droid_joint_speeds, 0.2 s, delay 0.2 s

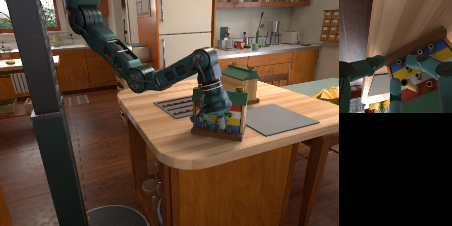R joints 57 47 70 0 -98 -127, 437 -415 1032, 37 38 -85, 16 87 46, 36, tips 0 -26 153, 23 13 153, -24 14 153. Torso joints 745. Base. Camera 2 -1070 1377, 34 87 -37, 93 -38 -3

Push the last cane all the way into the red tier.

[0.00, 0.00, 0.00, 0.00, 0.00, 0.00, 0.76, 0.000, 0.000, 0.000, 0.000, 0.000, 0.000, 0.000, 0.000, 0.000, 0.000, 0.000, 0.000, 0.00]
